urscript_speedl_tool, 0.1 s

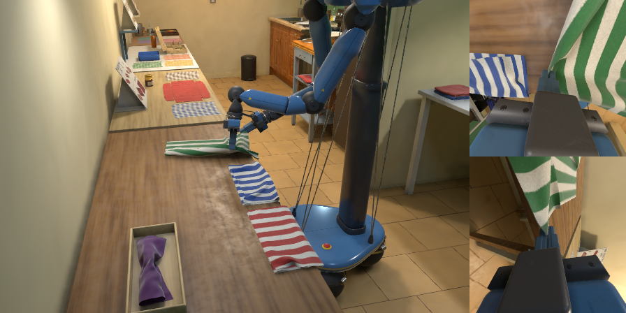R 24 716 1836, -87 46 -18, -45 -89 -9, 5. L -24 678 1562, -10 98 -19, 0 20 98, 2. Base. Camera 1540, -1 42 91, 100 2 0

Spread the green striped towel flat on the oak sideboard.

speedl(in_tool([0.000, 0.000, 0.000, 0.00, 0.00, 0.00]), a=5) # right
rq_move(255) # right
speedl(in_tool([0.000, 0.000, 0.000, 0.00, 0.00, 0.00]), a=5) # left
rq_move(255) # left
set_base([0.000, 0.000, 0.00])
